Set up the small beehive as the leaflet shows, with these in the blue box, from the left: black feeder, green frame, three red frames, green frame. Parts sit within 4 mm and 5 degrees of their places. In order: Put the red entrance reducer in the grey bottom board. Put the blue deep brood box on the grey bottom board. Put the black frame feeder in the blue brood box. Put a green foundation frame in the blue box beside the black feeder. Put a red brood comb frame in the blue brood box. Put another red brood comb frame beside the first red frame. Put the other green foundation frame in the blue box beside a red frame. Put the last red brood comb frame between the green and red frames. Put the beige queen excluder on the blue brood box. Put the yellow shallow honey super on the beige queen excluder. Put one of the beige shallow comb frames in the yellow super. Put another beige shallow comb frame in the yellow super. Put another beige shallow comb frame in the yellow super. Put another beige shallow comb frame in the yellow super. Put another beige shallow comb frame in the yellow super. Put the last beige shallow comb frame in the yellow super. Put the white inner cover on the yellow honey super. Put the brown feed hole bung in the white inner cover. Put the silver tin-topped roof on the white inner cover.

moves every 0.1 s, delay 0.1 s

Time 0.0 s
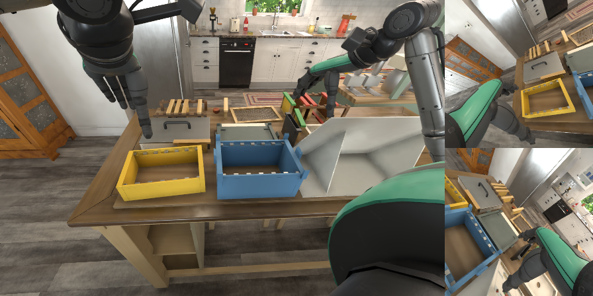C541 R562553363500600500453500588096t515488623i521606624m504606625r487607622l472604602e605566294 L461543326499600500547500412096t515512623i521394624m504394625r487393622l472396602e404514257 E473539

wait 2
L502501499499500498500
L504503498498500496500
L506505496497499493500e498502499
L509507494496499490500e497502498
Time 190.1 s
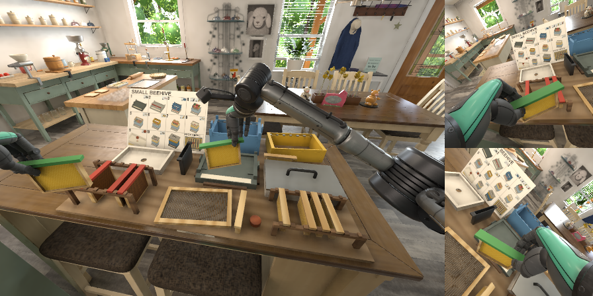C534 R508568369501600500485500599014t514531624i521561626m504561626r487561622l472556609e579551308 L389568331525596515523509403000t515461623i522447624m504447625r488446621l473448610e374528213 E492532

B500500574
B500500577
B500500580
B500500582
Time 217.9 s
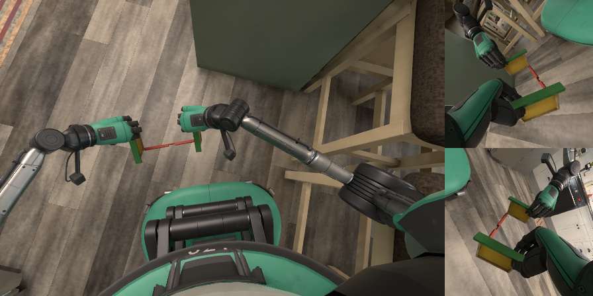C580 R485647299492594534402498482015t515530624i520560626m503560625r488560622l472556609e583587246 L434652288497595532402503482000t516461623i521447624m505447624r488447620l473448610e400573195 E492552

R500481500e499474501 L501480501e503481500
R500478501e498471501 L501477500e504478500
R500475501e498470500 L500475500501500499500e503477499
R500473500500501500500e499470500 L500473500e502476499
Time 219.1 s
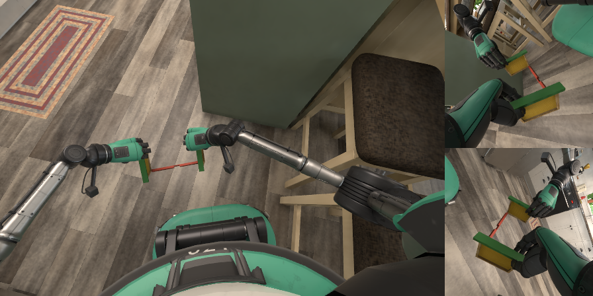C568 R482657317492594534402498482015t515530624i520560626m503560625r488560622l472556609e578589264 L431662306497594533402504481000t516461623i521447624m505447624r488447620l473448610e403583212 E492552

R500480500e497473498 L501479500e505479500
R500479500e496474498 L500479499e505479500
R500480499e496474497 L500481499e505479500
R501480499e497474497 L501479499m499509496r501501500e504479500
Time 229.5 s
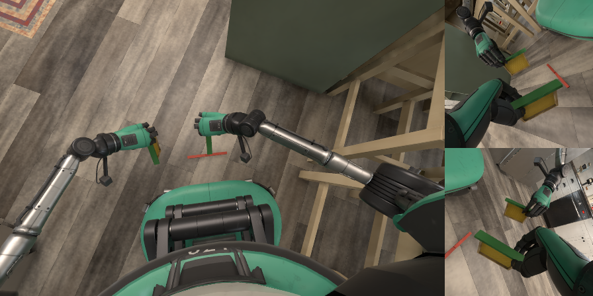C581 R500661295487594532402492484015t515530624i521560626m504560626r487560622l472556609e593581245 L446668285501594535402507483000t515461624i522447625m503447625r488448620l473448610e412581195 E492552

R528528498500501504500 L521532496503500498500
R529528499500501503500e506496501 L521531497502500498500
R529528499499501503500e501502492 L521531497502500498500
R528527498499501503500 L518530497502500498500
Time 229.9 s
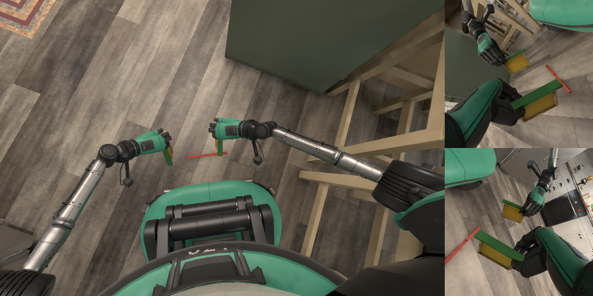C581 R512673295482593532402486486015t515530624i521560626m504560626r487560622l472556609e596580244 L456682284504592539402511483000t515461624i522447625m503447625r488448620l473448610e422587199 E492552

R526527498500501503500 L515528496502500499500
R522525498500501502500 L511525496i497515493
R518524497500501501500 L508524496
R514522497 L506523496
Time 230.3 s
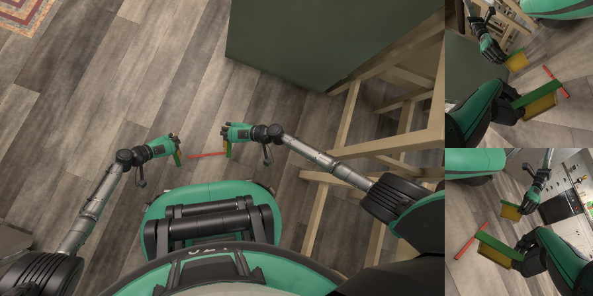C581 R522684295479592532402482488015t515530624i521560626m504560626r487560622l472556609e591584238 L461693282505591541402512484000t515460623i519446624m503447625r488448620l473448610e431590205 E492552

R512522497500500500500 L506523496
R511522498 L505524496t501479491i502514494m502509495
R510523497 L504523496
R509524497 L503519496
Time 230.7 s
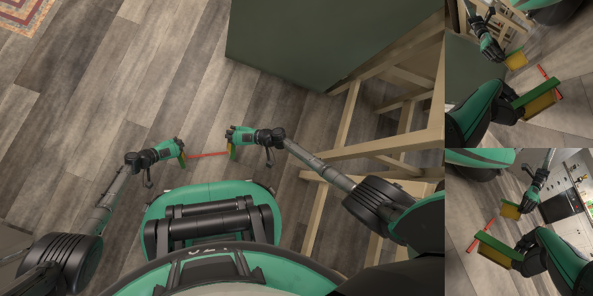C581 R527694293478592532402482488015t515530624i521560626m504560626r487560622l472556609e583588238 L463703281505591541402513484000t516460623i519446624m505447625r488448620l473448610e437592214 E492552

R509523497 L503515497
R507519497 L502508498
R505514497
R503507499 L499500500499500500500
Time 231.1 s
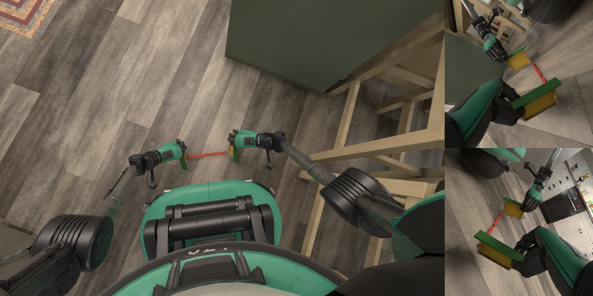C581 R530703292478592532403481488015t515530624i521560626m504560626r487560622l472556609e573590242 L464707280505591541402512484000t516460623i520446624m505447625r489447620l473448610e440592220 E492552

hold
L500500500
Ri500487495m500494497r500498499
hold
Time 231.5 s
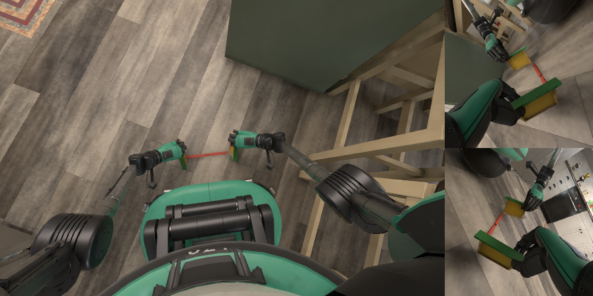C581 R530703292479592532402482488015t515530624i521560626m504560625r487560622l472556609e573590243 L464707280505591540402512484000t516460623i520446624m505447625r489447620l473448610e440592220 E492552

hold
R498503500 L498503502
R496505500 L497506503
R495505500 L498505504e506497523
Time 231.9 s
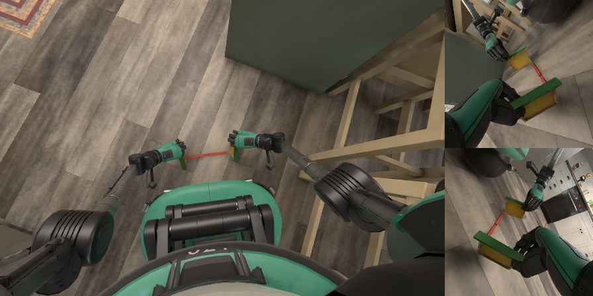C581 R529704292478592532402481488015t515530624i522560625m504560625r487560622l472556609e570590245 L463709281505591540402512484000t516460623i520446624m505447625r489447620l473448610e440592225 E492552

R496504500 L501503501e508497516
R497502499 L503501499e505498508
Le501499502
hold
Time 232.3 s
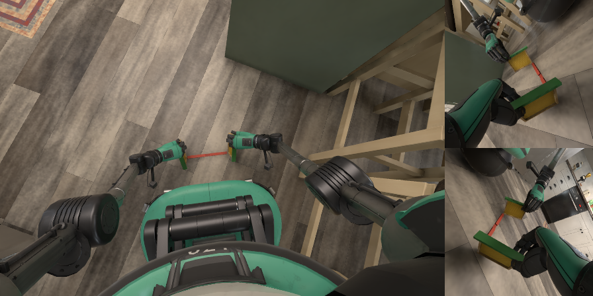C581 R528706292479592532402482488015t515530624i522560625m504560625r487560622l472556609e567590247 L463710281505591540402513484000t516460623i520446624m505447625r489447620l473448610e442591229 E492552

hold
hold
hold
R498499500 L502501501500501501500
R497499501 L503502503499501503500
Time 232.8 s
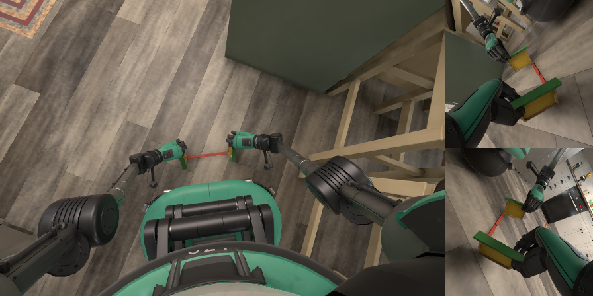C581 R527706292479592532402482488015t515530624i522560625m504560625r487560622l472556609e567590247 L463710282504591540402512484000t516460623i520446624m505447625r489447620l473448610e442591230 E492552

L504502503499501503500
R499500500 L504502502499501502500
hold
Lt499479491m499508496r499500500
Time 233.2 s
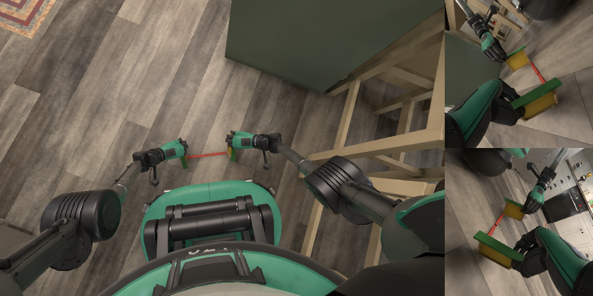C581 R527706292479592532402482488015t515530624i522560625m504560625r487560622l472556609e566590247 L465711283502592539401508485000t516460623i520446624m505447625r489447621l473448610e443591232 E492552

hold
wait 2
L499498500
L498496500501500499500
hold
